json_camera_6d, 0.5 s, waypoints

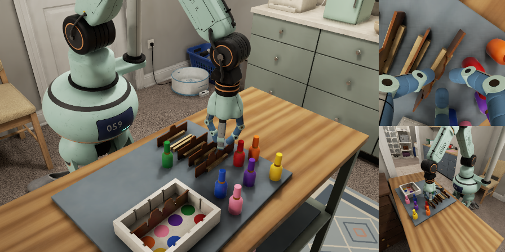R 89 40 858, -2 84 54, 73 38 -56, 22, tips 0 -19 146, 16 10 146, -16 10 147. Base. Camera 586, 1 -83 -55
{"arm": {"position": [0.089, 0.040, 0.858], "rotation": [0.679, -0.391, 0.621, 0.734, 0.380, -0.563], "gripper": 0.022, "thumb": [0.000, -0.019, 0.146], "index": [0.016, 0.010, 0.146], "middle": [-0.016, 0.010, 0.147]}, "base": [0.000, 0.000, 0.000]}

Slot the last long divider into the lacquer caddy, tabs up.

{"arm": {"position": [0.089, 0.050, 0.864], "rotation": [0.679, -0.394, 0.620, 0.734, 0.380, -0.563], "gripper": 0.017, "thumb": [0.000, -0.015, 0.147], "index": [0.013, 0.008, 0.147], "middle": [-0.011, 0.007, 0.147]}, "base": [0.000, 0.000, 0.000]}
